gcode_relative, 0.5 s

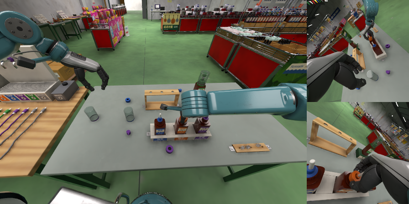R 475 -63 945, 0 0 -100, 97 -26 0, 28, tips 15 25 124, 24 68 125, 6 69 125. L 441 310 1093, -1 0 -100, -57 82 0, 26, tips 15 -26 125, 23 -67 125, 6 -67 125. Base. Head 12 45. Camera 158 17 1340, 70 15 -70, 21 -98 0

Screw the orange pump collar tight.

T1 G91 G1 X0.4 Y-0.4 Z0.2 A-0.1 B0.1 C-2.6 S13.6
T1 M100 (thumb) -0.1 -1.9 1.0
T1 M100 (middle) -0.5 0.7 1.0
